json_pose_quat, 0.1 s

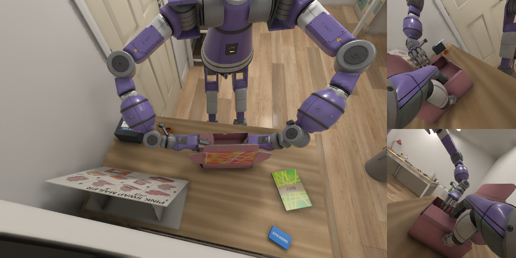R 442 -161 75, 2 50 -87, 5 86 50, 51, tips 15 21 126, 21 83 127, 4 90 125, -12 93 122. L 436 58 29, -4 -13 -99, 24 96 -14, 3, tips 16 -45 122, 21 -65 125, 5 -62 125, -13 -59 122. Base. Camera 813 -128 828, -53 -8 -84, 1 99 -10
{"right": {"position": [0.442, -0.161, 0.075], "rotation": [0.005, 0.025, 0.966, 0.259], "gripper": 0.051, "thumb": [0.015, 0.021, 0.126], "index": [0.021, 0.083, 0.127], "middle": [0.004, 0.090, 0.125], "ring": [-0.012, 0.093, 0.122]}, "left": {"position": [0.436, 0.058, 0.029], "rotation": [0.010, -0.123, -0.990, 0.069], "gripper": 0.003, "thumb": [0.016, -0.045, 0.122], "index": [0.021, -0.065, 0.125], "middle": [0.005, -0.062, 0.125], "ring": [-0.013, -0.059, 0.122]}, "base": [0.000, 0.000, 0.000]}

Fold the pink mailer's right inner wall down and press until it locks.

{"right": {"position": [0.442, -0.157, 0.075], "rotation": [0.003, 0.026, 0.968, 0.248], "gripper": 0.037, "thumb": [0.015, 0.023, 0.124], "index": [0.021, 0.080, 0.126], "middle": [0.004, 0.084, 0.125], "ring": [-0.012, 0.088, 0.122]}, "left": {"position": [0.435, 0.058, 0.027], "gripper": 0.000, "thumb": [0.016, -0.069, 0.109], "index": [0.020, -0.047, 0.119], "middle": [0.004, -0.054, 0.121], "ring": [-0.012, -0.058, 0.121]}}
